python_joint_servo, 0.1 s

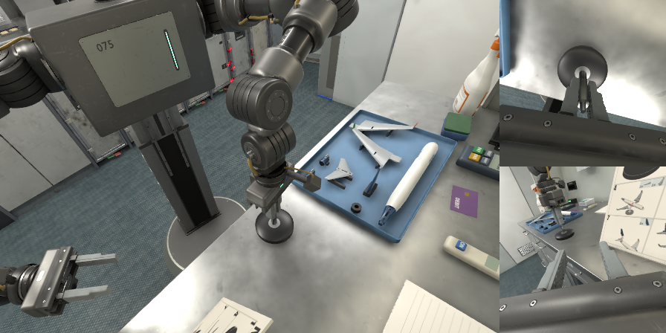R joints 75 75 -124 115 26 25 -118, 462 -276 113, 47 88 -11, 88 -47 0, 50. L joints 103 7 -114 92 -67 12 11, 528 74 71, 0 0 -100, 29 -96 0, 13. Torso joints 803. Base. Camera 807 -120 574, -61 33 -72, 57 81 -11
right.servo_j([1.308, 1.311, -2.161, 2.004, 0.455, 0.437, -2.052])
right.gripper.move(0.050)
left.servo_j([1.790, 0.130, -1.996, 1.603, -1.164, 0.209, 0.193])
left.gripper.move(0.013)
torso.move(0.803)
base.move(0.000, 0.000, 0.000)

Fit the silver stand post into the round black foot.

left.servo_j([1.786, 0.129, -1.998, 1.601, -1.161, 0.205, 0.192])
left.gripper.move(0.000)
